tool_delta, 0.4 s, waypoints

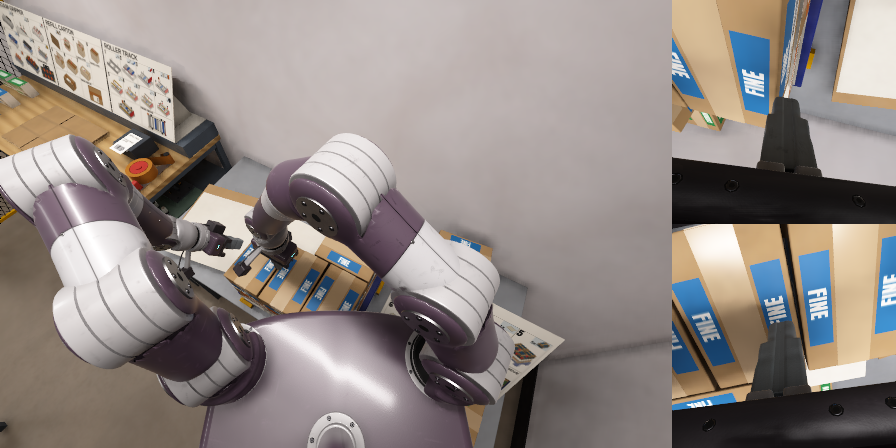R -145 659 290, -6 100 4, -87 -7 50, 0. L -278 686 361, 39 86 33, -81 15 57, 0. Base. Head 0 58. Camera 995, 0 85 53, 100 0 0

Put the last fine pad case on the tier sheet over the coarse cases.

R399396494497500489500 L418421540505512488500 B500500500 E499500
